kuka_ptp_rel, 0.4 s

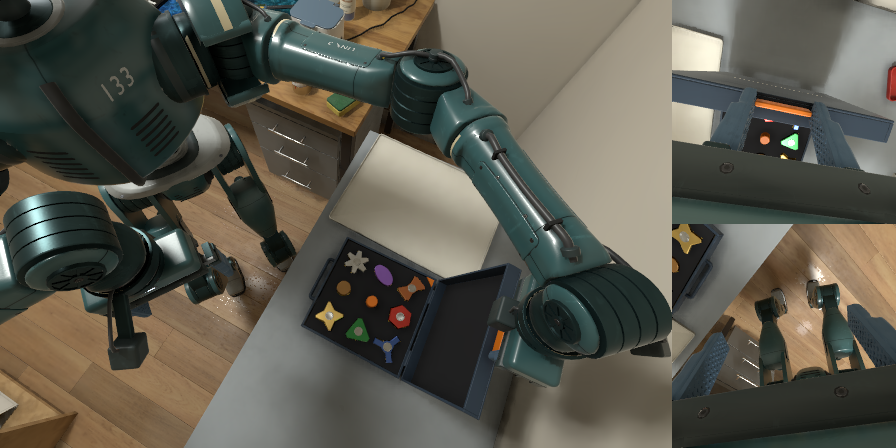R joints 101 14 -80 105 -76 99 -87, 353 9 293, 0 0 -100, 0 -100 0, 110. L joints 98 39 -85 52 82 -96 48, 619 374 274, 12 9 -99, 58 -82 0, 50. Torso joints 410. Base. Camera 517 155 731, -32 18 -93, 47 88 1

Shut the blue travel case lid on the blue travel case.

L: PTP_REL {A1 -0.22, A2 9.54, A3 1.32, A4 26.13, A5 -1.84, A6 -0.87, A7 16.03}
L: GRIP(45.0)
